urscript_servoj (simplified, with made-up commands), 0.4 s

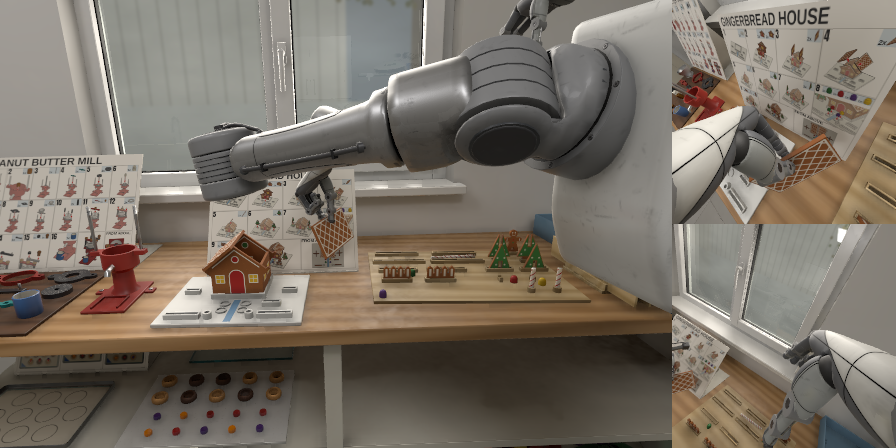R joints 97 57 -41 109 -103 93 -106, 539 -53 1395, 17 28 -94, 98 4 19, 104, tips 9 -10 133, 25 112 135, 7 113 135, -11 113 131. L joints 50 65 -47 111 61 -95 105, 640 351 1023, -13 -31 -94, -58 -75 33, 0, tips 17 -41 134, 18 -58 136, 7 -49 68, -11 -46 60. Torso joints 789. Base. Camera -309 477 1281, 95 -15 -27, -16 -99 -2
right: servoj([1.6985, 1.0030, -0.7170, 1.9083, -1.7953, 1.6231, -1.8494])
right: rq_move(0)
right: set_thumb([0.009, -0.010, 0.133])
right: set_index([0.025, 0.112, 0.135])
right: set_middle([0.007, 0.113, 0.135])
right: set_ring([-0.011, 0.113, 0.131])
left: servoj([0.8656, 1.1338, -0.8195, 1.9286, 1.0669, -1.6555, 1.8245])
left: rq_move(255)
left: set_thumb([0.017, -0.041, 0.134])
left: set_index([0.018, -0.058, 0.136])
left: set_middle([0.007, -0.049, 0.068])
left: set_ring([-0.011, -0.046, 0.060])
set_torso([0.789])
set_base([0.000, 0.000, 0.0000])

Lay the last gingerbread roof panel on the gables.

right: servoj([1.7008, 1.0024, -0.7174, 1.9058, -1.7947, 1.6247, -1.8510])
left: servoj([0.8422, 1.2559, -0.7526, 1.7667, 1.2360, -1.6794, 1.8489])
left: set_thumb([0.019, -0.060, 0.127])
left: set_index([0.021, -0.040, 0.128])
left: set_middle([0.007, -0.048, 0.068])
set_torso([0.788])
set_base([0.000, 0.000, 0.0005])
